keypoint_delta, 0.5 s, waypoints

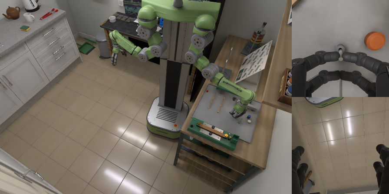R -296 1197 1408, 0 100 0, -61 0 -79, 126, tips 18 -74 147, 18 74 147, -18 74 147, -18 -74 147. L 663 1304 817, 0 100 -1, 92 0 39, 2, tips 18 9 130, 18 -9 130, -18 -6 129, -18 6 129. Base. Camera 1341, -3 79 62, 100 4 0

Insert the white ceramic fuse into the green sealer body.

R500500500r500500500 L340447430497501493503501508t500496498i500507496m500504498r500496498 B500500500
